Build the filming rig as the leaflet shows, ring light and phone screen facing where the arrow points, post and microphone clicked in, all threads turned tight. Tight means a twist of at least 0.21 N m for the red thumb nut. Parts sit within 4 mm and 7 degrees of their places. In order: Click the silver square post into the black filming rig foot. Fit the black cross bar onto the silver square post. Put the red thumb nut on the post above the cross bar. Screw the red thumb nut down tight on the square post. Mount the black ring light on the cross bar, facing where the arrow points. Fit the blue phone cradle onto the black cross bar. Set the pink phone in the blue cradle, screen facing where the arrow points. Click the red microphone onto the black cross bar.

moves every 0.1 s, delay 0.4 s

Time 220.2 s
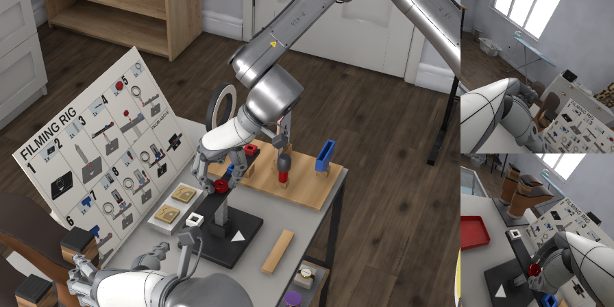C541 R496730490501600502402501479026t515529634i526570635m507572635r489543571e573641547 L460686406486543589597487521104t509510633i525388635m506387635r489387631e543703304

R499501499499500499500t501515496i499494498m499493497r500500497
R499501499t501514497m500493498r500500497
Rt501514496r500500497
R500501499500504500500t501514496m500494498r500500497
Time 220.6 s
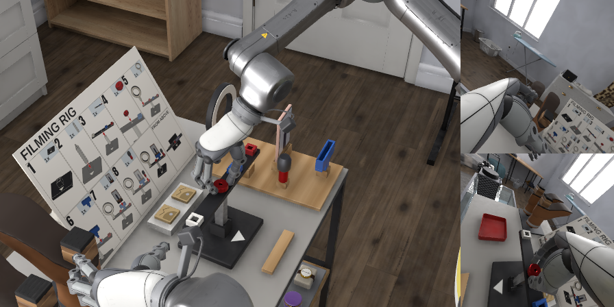C541 R496730490500600500410500457023t515531634i525569635m506570635r489543569e574649555 L461686406486543589597488521104t509510633i525388635m506387635r489387631e543703304

R500501499500513500500t501514496r500501497
R500501498500524500500t501513496r500501497
R500501498500535499500t500513497r500501497
R500501499500542500500t500514496r500501498e499466460
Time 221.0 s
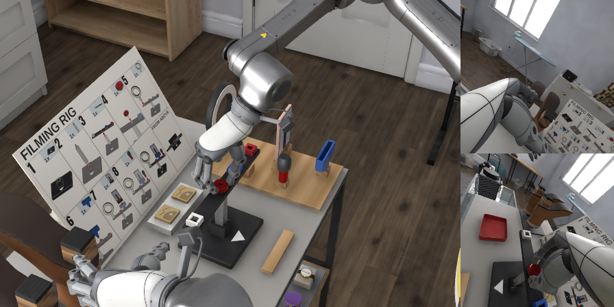C541 R496730490500600500409500458022t515531634i525568635m507569635r489543565e574648554 L460686406486543589597487521104t509510633i525388635m506387635r489387631e543703304

R500501499501547500500t500514496
R500501499501551500500t500514496r500501499e490482453
R499501499501553500500t500514497r500502499
R500501499501553500500t500514496
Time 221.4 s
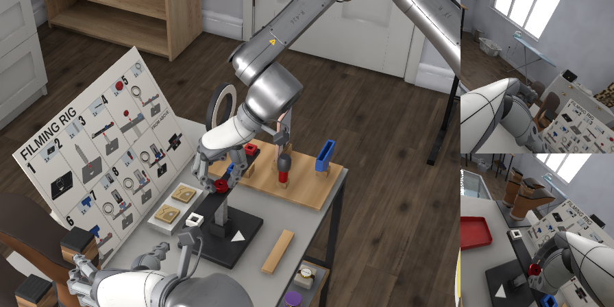C541 R496730490500600499400500505022t515531634i525568634m507569635r489545561e572634538 L460686406486543589597487522104t509510633i525388635m506387635r489387631e543703304

R500501499501553499500t500514496e484506465
R500501499501554499500t500514496
R500501499501554499500t500514496
R500501499501553499500t500514496
